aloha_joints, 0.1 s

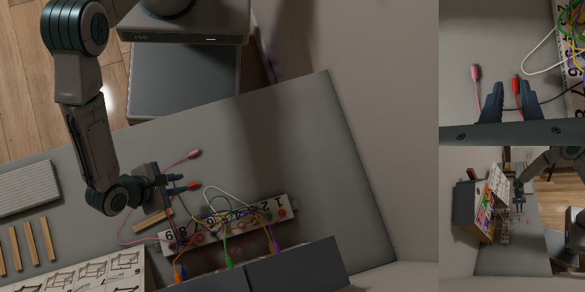R joints 22 48 21 92 23 64 -131, 564 58 90, -24 60 -76, 93 37 0, 21. Torso joints 489. Camera 726 166 1309, -21 -1 -98, -3 100 -1
[0.380, 0.835, 0.358, 1.606, 0.394, 1.108, -2.286, 0.19, 0.489]

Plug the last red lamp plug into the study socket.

[0.377, 0.842, 0.358, 1.613, 0.393, 1.091, -2.287, 0.19, 0.489]
